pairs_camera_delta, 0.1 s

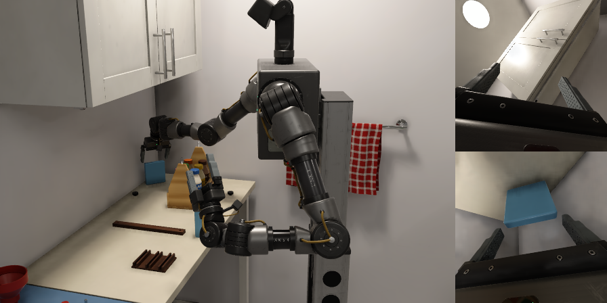R -352 31 2409, -20 76 62, -89 13 -44, 110. L -81 44 1458, -25 -90 36, -53 44 73, 110. Base. Camera 824, -1 -96 -28

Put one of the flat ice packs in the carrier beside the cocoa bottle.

R: position x=+0 y=+15 z=+3 rotation rx=+0.0 ry=-0.1 rz=+0.0 | L: position x=+0 y=+0 z=+0 | base forward=+0 left=+0 turn_left=+0.0
